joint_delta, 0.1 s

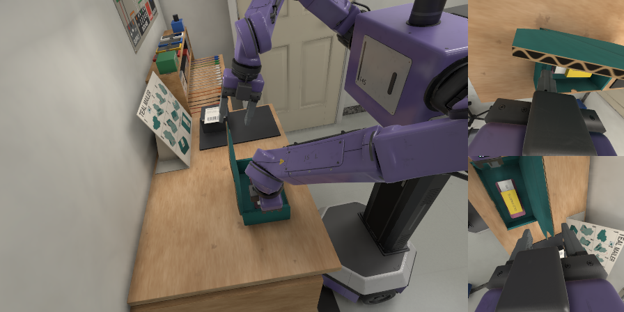R joints 132 7 63 86 -40 -83 6, 531 24 275, 34 -2 -94, 94 -6 34, 61. L joints 126 40 35 106 -37 -54 46, 488 180 78, -1 -27 -96, -5 -96 27, 0. Torso joints 772. Base. Camera 552 579 642, 0 -74 -67, -98 13 -15

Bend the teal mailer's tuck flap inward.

R489496494501486515497500 L492498499496496506497501 B500500500
